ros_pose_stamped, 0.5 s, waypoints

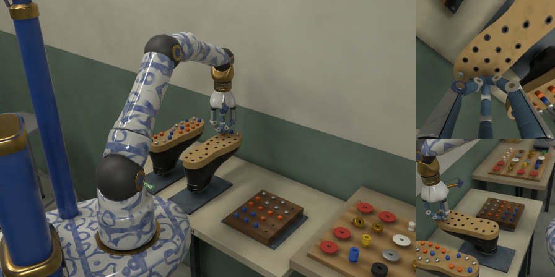R 504 345 181, 0 0 -100, -61 80 0, 0, tips 0 -6 147, 7 4 147, -7 4 147. Base. Camera -112 -859 862, 37 80 -47, 90 -43 -2
pose: {position: {x: 0.5036, y: 0.3448, z: 0.1812}, orientation: {x: 0.320, y: -0.947, z: 0.000, w: 0.002}}
gripper: {position: 0.0000}
thumb: {thumb_x: 0.0000, thumb_y: -0.0057, thumb_z: 0.1471}
index: {index_x: 0.0068, index_y: 0.0042, index_z: 0.1470}
middle: {middle_x: -0.0067, middle_y: 0.0041, middle_z: 0.1470}
base: {forward: 0.0000, left: 0.0000, turn_left: 0.000}

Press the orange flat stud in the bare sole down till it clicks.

pose: {position: {x: 0.5038, y: 0.3446, z: 0.1695}, orientation: {x: 0.319, y: -0.948, z: 0.001, w: 0.005}}
gripper: {position: 0.0555}
thumb: {thumb_x: 0.0000, thumb_y: 0.0280, thumb_z: 0.1198}
index: {index_x: -0.0328, index_y: -0.0188, index_z: 0.1049}
middle: {middle_x: 0.0318, middle_y: -0.0185, middle_z: 0.1050}
base: {forward: 0.0000, left: -0.0001, turn_left: 0.000}
